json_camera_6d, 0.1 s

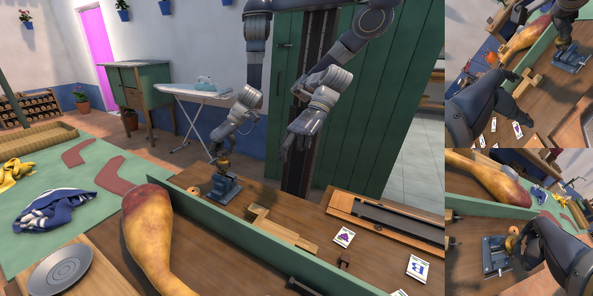R 2 34 767, 5 89 46, -95 19 -25, 4, tips 19 33 106, 18 60 108, 7 44 67, -9 40 59, -21 40 54. L 231 11 648, 4 88 47, 84 -29 47, 96, tips 15 12 123, 24 -105 124, 6 -106 125, -10 -40 66, -21 -39 59. Base. Camera 555, -4 -88 -46
{"right": {"position": [0.002, 0.034, 0.767], "rotation": [0.308, 0.426, -0.851, -0.950, 0.185, -0.251], "gripper": 0.004, "thumb": [0.019, 0.033, 0.106], "index": [0.018, 0.060, 0.108], "middle": [0.007, 0.044, 0.067], "ring": [-0.009, 0.040, 0.059], "little": [-0.021, 0.040, 0.054]}, "left": {"position": [0.231, 0.011, 0.648], "rotation": [-0.547, -0.371, 0.751, 0.836, -0.285, 0.468], "gripper": 0.096, "thumb": [0.015, 0.012, 0.123], "index": [0.024, -0.105, 0.124], "middle": [0.006, -0.106, 0.125], "ring": [-0.010, -0.040, 0.066], "little": [-0.021, -0.039, 0.059]}, "base": [0.000, 0.000, 0.000]}

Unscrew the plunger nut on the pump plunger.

{"right": {"position": [0.001, 0.034, 0.767], "rotation": [0.673, 0.310, -0.671, -0.738, 0.342, -0.582], "gripper": 0.000, "thumb": [0.019, 0.040, 0.102], "index": [0.020, 0.050, 0.102], "middle": [0.007, 0.044, 0.064], "ring": [-0.010, 0.040, 0.058], "little": [-0.021, 0.041, 0.052]}, "left": {"position": [0.231, 0.012, 0.648], "rotation": [-0.547, -0.370, 0.751, 0.836, -0.286, 0.468], "gripper": 0.096, "thumb": [0.015, 0.012, 0.123], "index": [0.024, -0.106, 0.124], "middle": [0.005, -0.106, 0.125], "ring": [-0.010, -0.040, 0.066], "little": [-0.021, -0.039, 0.060]}, "base": [0.000, 0.000, 0.000]}
